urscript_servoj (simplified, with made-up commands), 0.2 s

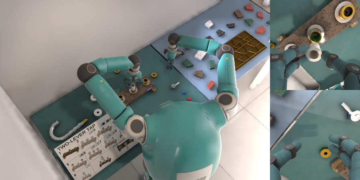R joints 95 49 -79 83 -87 82 74, 543 -146 113, 1 0 -100, -94 35 -1, 53, tips 0 -35 145, 12 34 146, -12 35 147. L joints 125 60 -110 117 -72 63 -34, 404 137 164, 0 1 -100, -28 -96 -1, 22, tips 0 19 145, 12 -20 147, -12 -20 146. Torso joints 465. Base. Camera -454 367 1545, 51 -14 -85, -26 -97 1
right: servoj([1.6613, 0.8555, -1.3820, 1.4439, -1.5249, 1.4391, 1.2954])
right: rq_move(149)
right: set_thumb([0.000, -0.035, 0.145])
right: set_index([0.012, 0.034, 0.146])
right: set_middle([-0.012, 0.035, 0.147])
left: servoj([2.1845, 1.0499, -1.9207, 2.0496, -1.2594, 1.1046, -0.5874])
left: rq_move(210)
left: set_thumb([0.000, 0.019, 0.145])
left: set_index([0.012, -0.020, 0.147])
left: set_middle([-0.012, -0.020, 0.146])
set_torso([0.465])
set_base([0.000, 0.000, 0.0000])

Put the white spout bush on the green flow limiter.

right: servoj([1.6612, 0.8560, -1.3821, 1.4449, -1.5250, 1.4389, 1.2959])
right: rq_move(148)
left: servoj([2.1817, 1.0484, -1.9195, 2.0520, -1.2615, 1.1002, -0.5836])
left: rq_move(240)
left: set_thumb([0.000, 0.007, 0.140])
left: set_index([0.012, -0.010, 0.143])
left: set_middle([-0.012, -0.009, 0.144])
set_base([0.000, 0.000, -0.0001])
